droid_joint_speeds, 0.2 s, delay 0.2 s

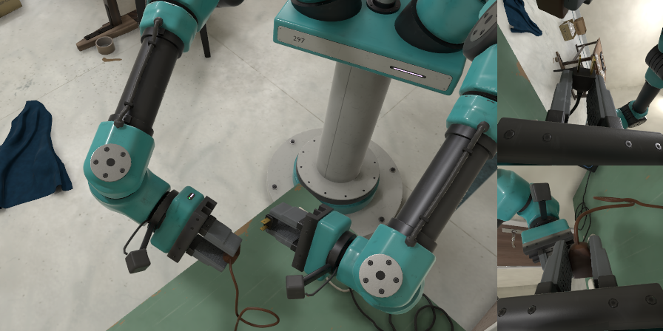R joints -3 71 39 55 73 -45, 828 -23 925, 5 95 -31, 51 -29 -81, 24. L joints -1 67 53 60 85 124, 738 26 915, -20 -97 -15, -50 -3 87, 21. Camera 1079 133 1546, -53 -25 -81, -43 90 0

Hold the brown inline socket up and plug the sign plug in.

[0.08, -0.11, 0.29, 0.60, -0.15, 0.05, 1.00, 0.01, 0.05, 0.06, 0.48, -0.11, 0.17, 1.00]
